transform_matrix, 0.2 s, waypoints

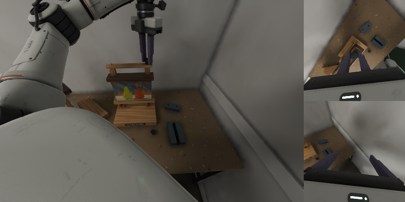R 315 -180 1242, 64 0 -77, 0 -100 0, 128. L 491 395 1137, 0 0 -100, 0 -100 0, 30. Base. Head 41 45. Camera 131 53 1348, 53 46 -71, 65 -76 0
right matrix: 0.765 -0.001 0.644 0.315 -0.002 -1.000 0.000 -0.180 0.644 -0.001 -0.765 1.242; gripper: 0.128
left matrix: 1.000 -0.001 0.003 0.491 -0.001 -1.000 0.003 0.395 0.003 -0.003 -1.000 1.137; gripper: 0.030
base: 0.000 0.000 0.000
head: 0.714 0.786

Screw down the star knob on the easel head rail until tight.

right matrix: 0.773 0.004 0.634 0.314 0.001 -1.000 0.004 -0.179 0.634 -0.003 -0.773 1.242
left matrix: 0.999 0.034 0.003 0.491 0.034 -0.999 0.003 0.395 0.003 -0.003 -1.000 1.138; gripper: 0.043
head: 0.703 0.786
